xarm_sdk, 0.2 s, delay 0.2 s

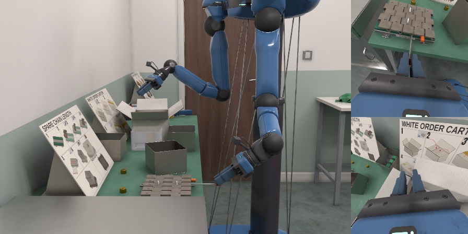R 484 -286 267, 82 8 -57, 10 -99 1, 19. L 482 470 42, 72 -38 -59, -47 -88 0, 11. Base. Camera 1147 1506 512, -43 -88 -19, -90 44 -1
right.set_servo_cartesian([484.3, -285.6, 266.9, 179.3, -55.5, 6.3])
right.set_gripper_position(173)
left.set_servo_cartesian([482.4, 469.8, 42.5, -179.9, -54.1, -28.2])
left.set_gripper_position(98)
base.move(0.0, 0.0, 0.0)

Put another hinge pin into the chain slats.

right.set_servo_cartesian([484.3, -285.7, 266.9, 179.3, -55.5, 6.3])
left.set_servo_cartesian([539.3, 440.7, 42.5, -179.7, -54.2, -28.2])
left.set_gripper_position(0)
base.move(-0.1, -0.1, 0.0)
